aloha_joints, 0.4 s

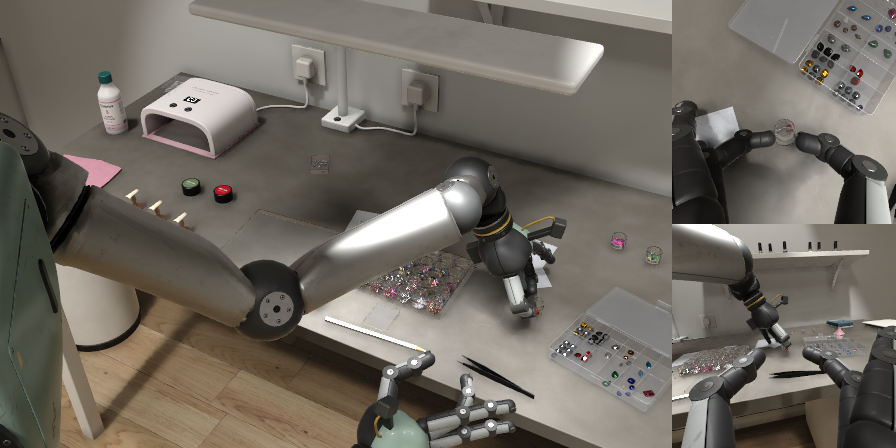R joints 26 19 -83 93 46 -2 119, 554 112 91, 81 56 18, 58 -82 -1, 40, tips 0 -30 145, 23 99 133, 0 28 146, -23 99 133. L joints 47 -10 26 61 38 -80 6, 761 270 21, 41 -22 -88, -48 -88 -1, 19, tips 0 21 129, 23 -92 137, 0 -16 130, -23 -92 137. Torso joints 655. Camera 283 -529 860, 17 78 -60, 97 -24 -4
[0.826, -0.174, 0.459, 1.063, 0.659, -1.394, 0.103, 0.15, 0.000, 0.021, 0.129, 0.023, -0.092, 0.137, 0.000, -0.016, 0.130, -0.023, -0.092, 0.137, 0.453, 0.340, -1.446, 1.620, 0.808, -0.026, 2.081, 0.32, 0.000, -0.030, 0.145, 0.023, 0.099, 0.133, 0.000, 0.028, 0.146, -0.023, 0.099, 0.133, 0.655]

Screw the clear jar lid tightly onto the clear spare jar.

[0.862, -0.134, 0.379, 0.984, 0.710, -1.430, 0.149, 0.03, 0.000, 0.018, 0.128, 0.023, -0.093, 0.136, 0.000, -0.013, 0.129, -0.023, -0.094, 0.136, 0.453, 0.340, -1.446, 1.621, 0.808, -0.026, 2.080, 0.32, 0.000, -0.030, 0.144, 0.023, 0.102, 0.129, 0.000, 0.028, 0.146, -0.023, 0.102, 0.129, 0.655]
